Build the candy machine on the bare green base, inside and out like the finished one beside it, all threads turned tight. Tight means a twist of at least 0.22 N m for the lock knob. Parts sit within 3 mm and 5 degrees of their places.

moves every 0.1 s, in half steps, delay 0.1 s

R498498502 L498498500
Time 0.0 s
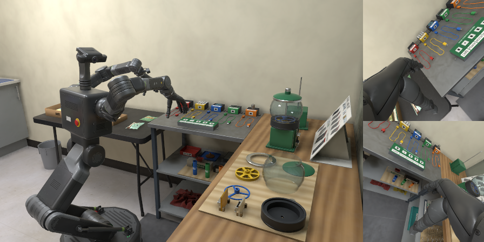C520 R489628639500600500568500573096t515488623i521606624m504606625r487607622l472604602e434572553 L446622740500600500432500427096t515512623i521394624m504394625r487393622l472396602e364592763

Rm500498500
Ri498500500m500481499r500489501l500498501
R498498500i496500500m500456485r500458494l502476507
Ri495500500m502445462r502437467l506446496
Rm502458456r503449447l507439468
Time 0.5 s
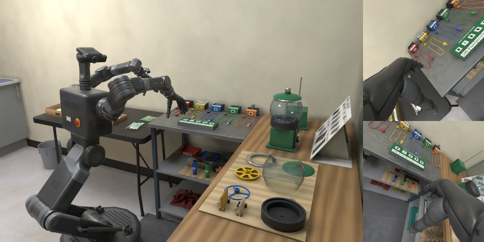C520 R489629639500600500568500573086t515488623i518605624m504573618r487578620l473590608e434572553 L446622740500600500432500427096t515512623i521394624m504394625r487393622l472396602e364592763

Ri498500500m502482469r502476456l505461455
Rr501496479l501489465
Rm500499494l500501483
Rm500500495r500500498
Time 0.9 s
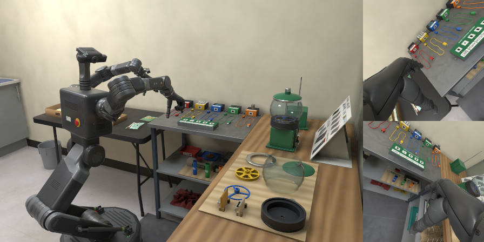C520 R489629639500600500568500573071t515488623i516605624m506544579r490539570l478539564e434572553 L446622740500600500432500427096t515512623i521394624m504394625r487393622l472396602e364592763

R498494500r500501496l501500497 L498494502
R498482500e509506489 L496482500e506506497
R496466500r500500498e517500484 L496466500e510502495
R496452500r500500499e520490482 L498454498e509492491
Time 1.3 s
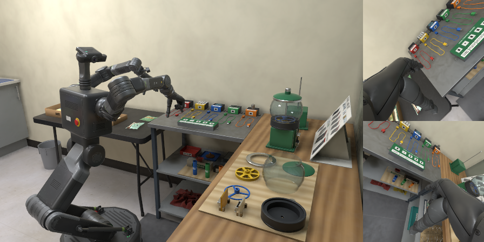C520 R489626639500600500568500573072t515488623i516605624m506544574r490540567l479539560e435572553 L446619740500600500432500427096t515512623i521394624m504394625r487393622l472396602e364592763

R498444500e519480486 L498444500e509482489
R498444500500500498500e515476491 L496446500e507478489
R498450502e513474493 L498452502e505476489
R498454502500500500500e511472493 L498456502e505474489
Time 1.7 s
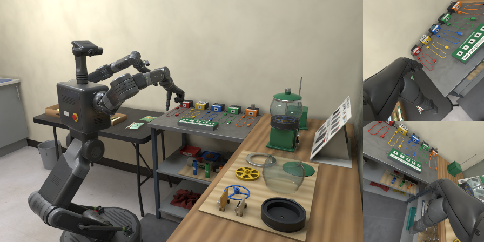C520 R489616639500600500568500573072t515488623i516605624m506544574r490540566l479539560e438569550 L446609739500600500432500427096t515512623i521394624m504394625r487393622l472396602e365589761

R498454504e512470495 L498454502e503472490
R498458502e512468495 L498458502e503472492
R498454502e512466497 L500456502e503470492
R498454502e510466497 L500456502e505470491
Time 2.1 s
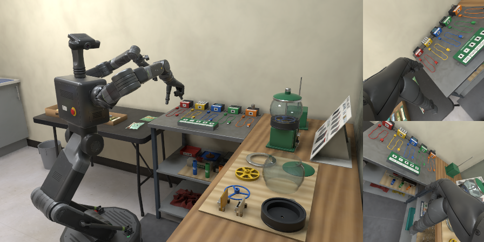C520 R489608639500600500568500573072t515488623i516605624m506544574r490540566l479539560e440563549 L446600740500600500432500427096t515512623i521394624m504394625r487393622l472396602e366584759

R498454502e510468497 L498456502e505472491
R500456502e510466497 L498458502e505474493
R500452502e510464499 L498454502e507472491
R498454502e510464499 L500454502e509474491
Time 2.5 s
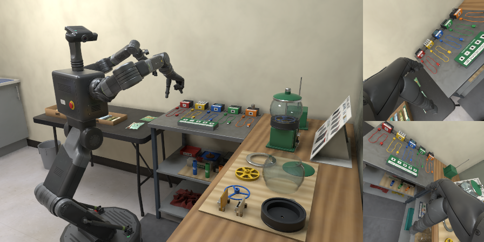C520 R489599639500600500568500573072t515488623i516605624m506544574r490540566l479539560e442556548 L446592740500600500432500427096t515512623i521394624m504394625r487393622l472396602e367578758

R498460502e508464499 L498460502e509480491
R498470502e506470499 L498472502e509492493
Re504486500 Le511506493
hold
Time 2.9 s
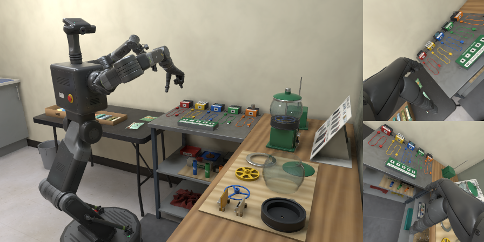C520 R489592639500600500568500573072t515488623i516605624m506544574r490540566l479539560e444549548 L446585740500600500432500427096t515512623i521394624m504394625r487393622l472396602e368574756

hold
hold
hold
hold
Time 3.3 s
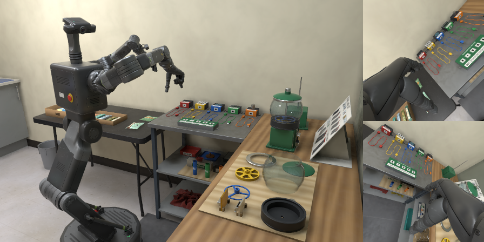C520 R489592639500600500568500573072t515488623i516605624m506544574r490540566l479539560e444549548 L446585740500600500432500427096t515512623i521394624m504394625r487393622l472396602e369576756

B501498498
B505492490
B510483479
B516474466
B520465456
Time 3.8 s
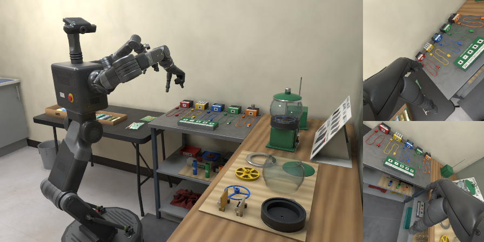C520 R491591635501600500570500571072t515488623i516605624m506544574r490540566l479539560e445549545 L451585737500600500430500429096t515512623i521394624m504394625r487393622l472396602e376575754

B524457446
B528450439
B530446433
B531442429
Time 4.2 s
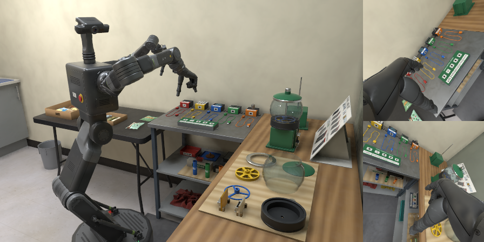C520 R508592610500600500580500559072t515488623i516605624m506544574r490540566l479539560e447549528 L484585716500600500420500440096t515512623i521394624m504394625r487393622l472396602e411575746

B531442428
R496496498500500500500 B531442428
B529445431
B528449437
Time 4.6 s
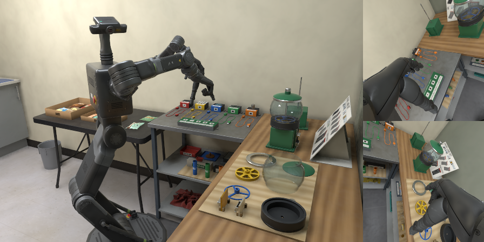C520 R524592570500600500591500541072t515488623i516605624m506544574r490540566l479539560e446549504 L523585680500600500409500459096t515512623i521394624m504394625r487393622l472396602e458575724

B525455444
B522461451
B517470462
L493496507 B513478472
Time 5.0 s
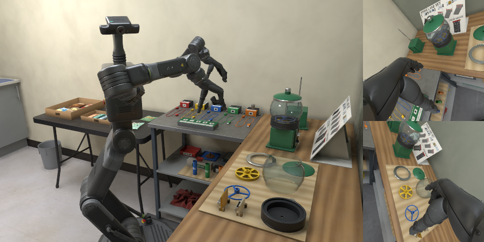C520 R529592537500600500597500525072t515488623i516605624m506544574r490540566l479539560e442549485 L548585645500600500403500475096t515512623i521394624m504394625r487393622l472396602e490576701

B507488485
hold
hold
hold
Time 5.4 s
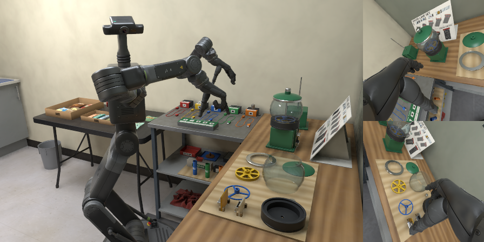C520 R530592526500600500598500519072t515488623i516605624m506544574r490540566l479539560e440549479 L554585633500600500402500480096t515512623i521394624m504394625r487393622l472396602e500576692

hold
hold
hold
hold
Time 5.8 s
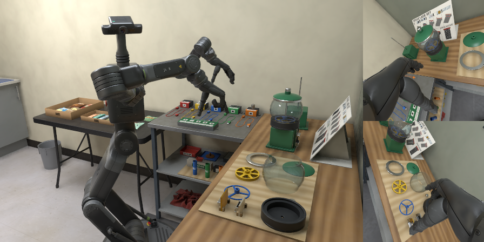C520 R529592527500600500598500520072t515488623i516605624m506544574r490540566l479539560e440549479 L553585634500600500402500480096t515512623i521394624m504394625r487393622l472396602e500575691

hold
hold
hold
R502498504498496498500 L498498500
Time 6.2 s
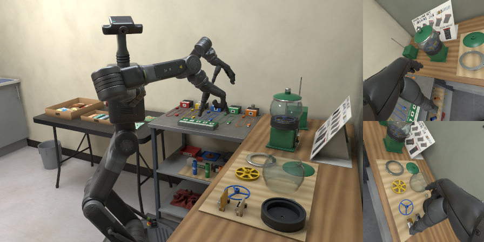C520 R529592527500600500598500519072t515488623i516605624m506544574r490540566l479539560e440549479 L554585634500600500402500480096t515512623i521394624m504394625r487393622l472396602e500575692

R511502509496490498500
R520504516494484497500
R528508523491476495500e542516496
R535510529487470491500e550522495
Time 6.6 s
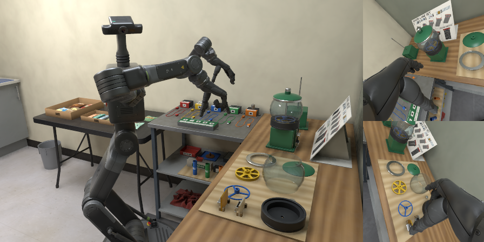C520 R531592528501600498597499525072t515488623i516605624m506544574r490540566l479539560e443551478 L553585633500600500402500480096t515512623i521394624m504394625r487393622l472396602e500575691

R541514534487464489500e558534495
R546518536487462485500e562550494
R549524534489460485500e562562496
R551526531490462481500
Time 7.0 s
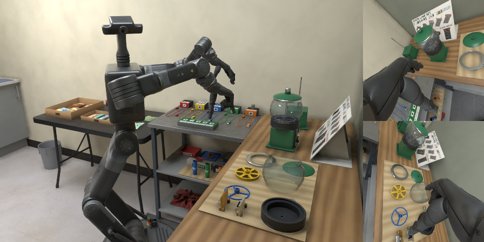C520 R540595533509599490588496547072t515488623i516605624m506544574r490540566l479539560e454557477 L554585633500600500402500480096t515512623i521394624m504394625r487393622l472396602e500575691

R552532521490464481500
R551536511492468479500e538600502
R548544494492474479500
R542550476492482479500e505612508
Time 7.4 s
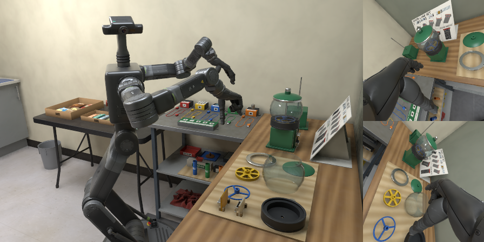C520 R551602537524596488573490567072t515488623i516605624m506544574r490540566l479539560e464574477 L554585633500600500402500480096t515512623i521394624m504394625r487393622l472396602e500575691

R534560453492490481500e487618511
R524566434490496483500e473610515
R510574415487502487500e455604516
R497578402485508489500e443590517
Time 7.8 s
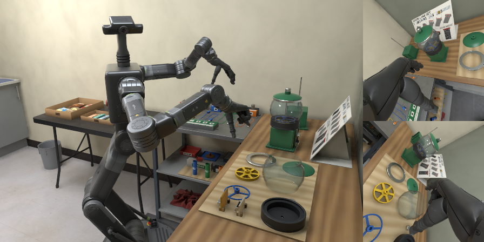C520 R559613528537592486565485574072t515488623i516605624m506544574r490540566l479539560e463596479 L554585633500600500402500480096t515512623i521394624m504394625r487393622l472396602e500575691

R484578395483512494500
R472576392482514498500
R462568397482514502500
R457560408482512504500
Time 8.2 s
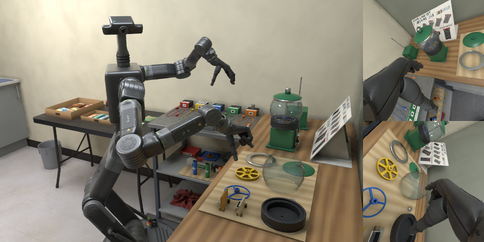C520 R557629507540588474570490571072t515488623i516605624m506544574r490540566l479539560e451611483 L554585633500600500402500480096t515512623i521394624m504394625r487393622l472396602e500575691

R459548423484510503500
R464536441486508503500
R474522462492506503500
R488508483
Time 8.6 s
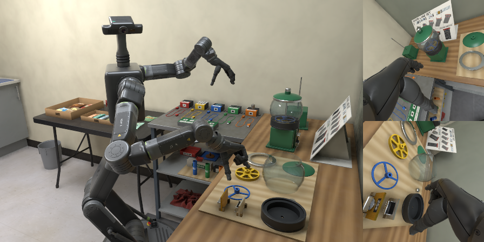C520 R548640490536585462575498567072t515488623i516605624m506544574r490540566l479539560e441618486 L554585633500600500402500480096t515512623i521394624m504394625r487393622l472396602e500575691

R496500496498502500500
hold
hold
hold
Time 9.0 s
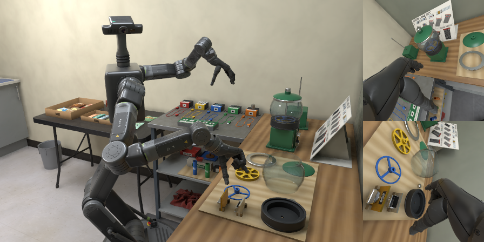C520 R547641488535585460576500565072t515488623i516605624m506544574r490540566l479539560e439618486 L554585633500600500402500480096t515512623i521394624m504394625r487393622l472396602e500575691

hold
hold
R498496502
R498494504
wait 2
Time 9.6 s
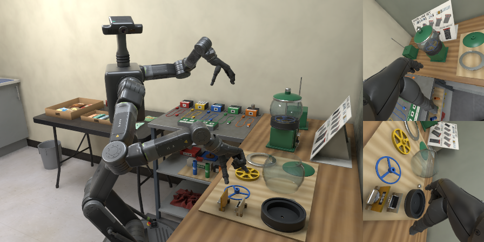C520 R547641488535585460576500565072t515488623i516605624m506544574r490540566l479539560e439618486 L554585633500600500402500480096t515512623i521394624m504394625r487393622l472396602e500575691

hold
R498502500500496500500t500503501i500497501
R498508500500490500500t500509501i500492501
R496518500500482500500t500511501i500489501
R496526500500474500500t500511500i500488500
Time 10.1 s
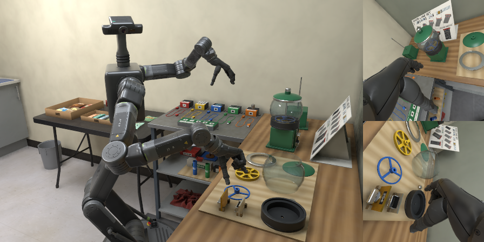C520 R547642488536585461573500569062t515494624i516599625m506544574r490540566l479539560e439618486 L554585633500600500402500480096t515512623i521394624m504394625r487393622l472396602e500575691

R496540500500466500500t500512500i500487500
R498552498500464500500t500512500i500494500
R498560498500468500500t500507500i500494500
R498560500500476500500t500501500i500498500
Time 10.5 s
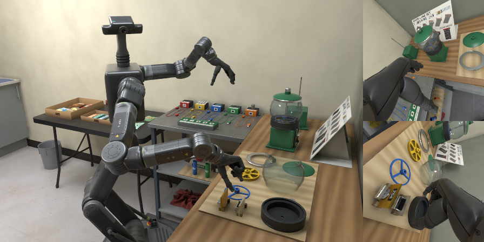C520 R547651488544585470556500583042t515508624i516587625m506544574r490540566l479539560e439618486 L554585633500600500402500480096t515512623i521394624m504394625r487393622l472396602e500575691

R498550502500486500500t500510500i500487500m500500499r500500499l500500499
R498538502t500502500i500498500m501500500r500500499
R498524502t500509500i500491500m500500499
R498514502t500497500i500504500m500500501r500500501
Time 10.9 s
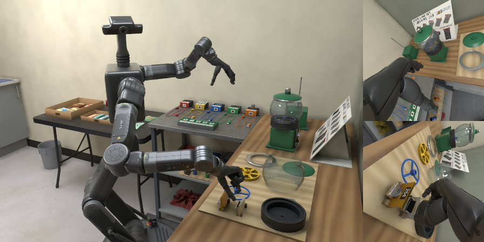C520 R547661488546585475549500587032t515514624i516579625m506544574r490540566l479539559e439621488 L554585633500600500402500480096t515512623i521394624m504394625r487393622l472396602e500575691

Rr500500501l500500501
hold
hold
hold
R504522500498498500500
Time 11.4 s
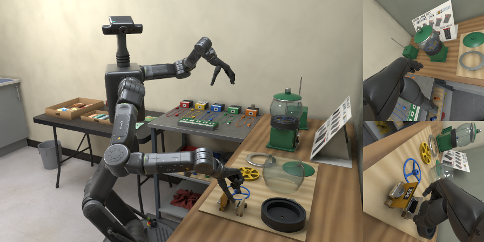C520 R547662488546585474549500587036t515511624i516582625m506544575r490540567l479539560e439622488 L554585633500600500402500480096t515512623i521394624m504394625r487393622l472396602e500575691

R508544497
R508546497
R504530500
R498516502
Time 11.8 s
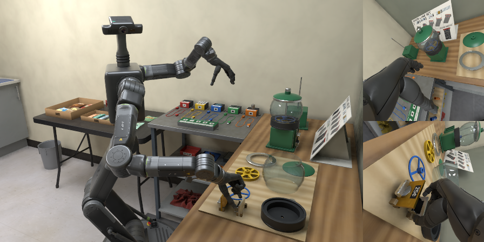C520 R548669487546585474548501588036t515511624i516582625m506544575r490540567l479539560e441624490 L554585633500600500402500480096t515512623i521394624m504394625r487393622l472396602e500575691

R496510502
R498504502
R500502502
hold
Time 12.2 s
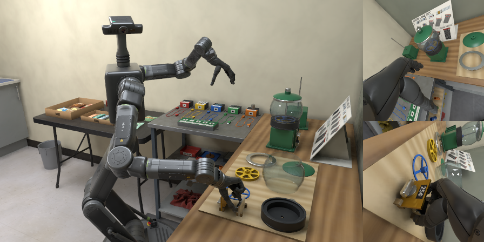C520 R548672487546585474548501588036t515511624i516582625m506544575r490540567l479539560e441625490 L554585633500600500402500480096t515512623i521394624m504394625r487393622l472396602e500575691

hold
hold
Rt500503500i500497500
Rt500506500i500495500
hold
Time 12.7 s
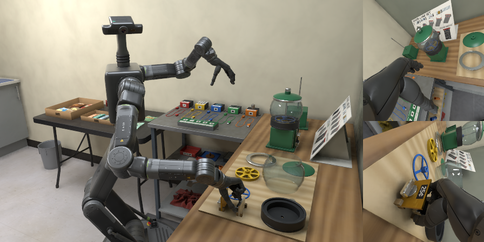C520 R548672487546585474548501588036t515512624i516581625m506544575r490540567l479539560e442625491 L554585633500600500402500480096t515512623i521394624m504394625r487393622l472396602e500575691

Rt500504500i500495500
Rt500504500i500495500
hold
Rt500504499i500496499m500500499r500500499
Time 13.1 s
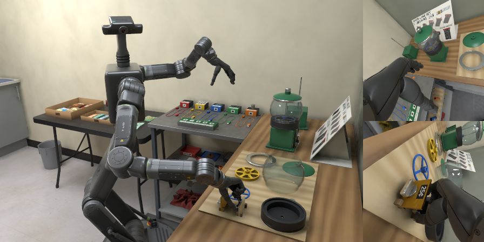C520 R548672487546585474548501588028t515517625i516576625m506544575r490540567l479539560e442625491 L554585633500600500402500480096t515512623i521394624m504394625r487393622l472396602e500575691

R498498502t501515497i501485497m500500497r500500497l500500498
Rt502525494i503476494l501500497
Rt502528493i503473493m500500497r500500497
Rt502529492i503472492m500500497r500500497l501501497
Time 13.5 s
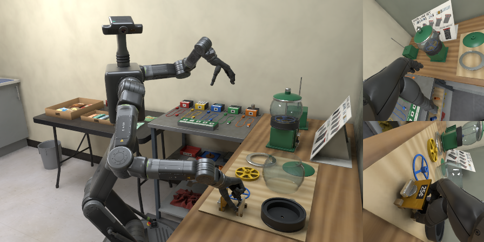C520 R548672487546585474548501588025t515519624i515574625m506544572r490540564l479539558e441625491 L554585633500600500402500480096t515512623i521394624m504394625r487393622l472396602e500575691

Rm500500497r500500497
Rm500500497r500500497l500500498
Rm500500497r500500497l500500498
hold
Rm500500497r500501497l500501498
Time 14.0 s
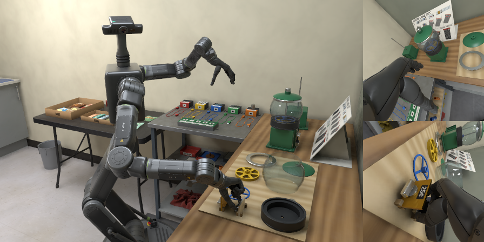C520 R548672488546585474548501588024t515519624i514574625m506544567r490540560l479540554e441625491 L554585633500600500402500480096t515512623i521394624m504394625r487393622l472396602e500575691

R498492502
R498488502m500500497l500501498
R498478502
R498466502m500501498r499501499
